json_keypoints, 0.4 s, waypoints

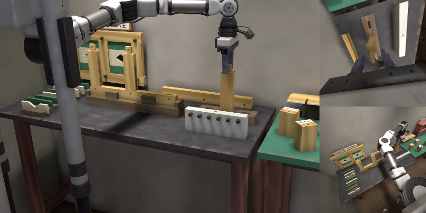R 737 -388 203, 1 0 -100, -100 0 -1, 46. Base. Camera -643 -821 630, 82 43 -37, 45 -89 -4
{"arm": {"points": [736.1, -387.7, 323.3, 770.2, -387.6, 203.5, 703.7, -387.8, 203.1]}, "base": [0.0, 0.0, 0.000]}

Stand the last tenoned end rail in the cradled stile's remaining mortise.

{"arm": {"points": [736.9, -387.5, 267.5, 770.9, -387.5, 147.7, 704.5, -387.7, 147.2]}, "base": [-0.1, -0.1, 0.000]}
